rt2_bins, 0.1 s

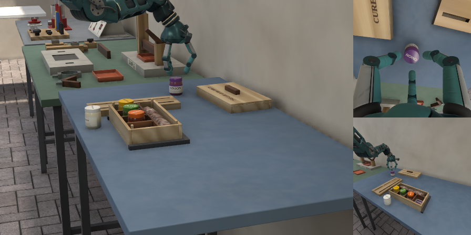R 636 105 89, -1 0 -100, -86 51 1, 55, tips 0 -36 152, 31 18 152, -31 18 152. Base. Camera -299 -1626 491, 46 84 -28, 88 -48 -2

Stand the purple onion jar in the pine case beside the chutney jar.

0 128 128 128 128 128 128 160 128 128 128 128 128 128 128 128 128 128 128 128
